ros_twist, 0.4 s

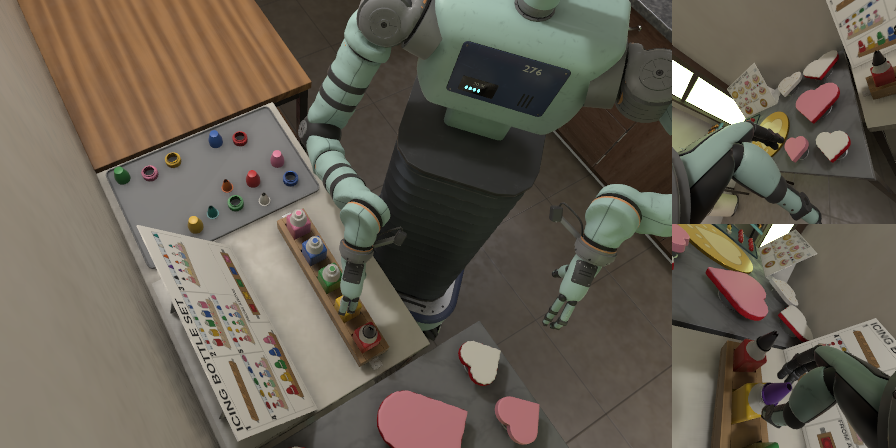R 454 -146 122, 0 0 -100, 100 8 0, 37, tips 12 15 104, 18 64 105, 3 64 105. L 374 210 245, 0 0 -100, -100 0 0, 81, tips 13 10 103, 18 -89 104, 3 -90 105. Base. Camera 800 -135 1137, -44 -8 -90, -31 95 7

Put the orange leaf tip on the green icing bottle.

right_twist: {linear: {x: -0.006, y: -0.011, z: 0.070}, angular: {x: 0.00, y: 0.00, z: 0.00}}
right_gripper: {position: 0.037}
right_thumb: {thumb_x: 0.000, thumb_y: 0.000, thumb_z: 0.000}
right_index: {index_x: 0.000, index_y: 0.000, index_z: 0.000}
right_middle: {middle_x: 0.000, middle_y: 0.002, middle_z: 0.000}
left_twist: {linear: {x: 0.000, y: 0.000, z: 0.000}, angular: {x: 0.00, y: 0.00, z: 0.00}}
left_gripper: {position: 0.081}
left_thumb: {thumb_x: 0.000, thumb_y: 0.000, thumb_z: 0.000}
left_index: {index_x: 0.000, index_y: 0.000, index_z: 0.000}
left_middle: {middle_x: 0.000, middle_y: 0.000, middle_z: 0.000}
cmd_vel: {linear: {x: 0.000, y: 0.000}, angular: {z: 0.000}}
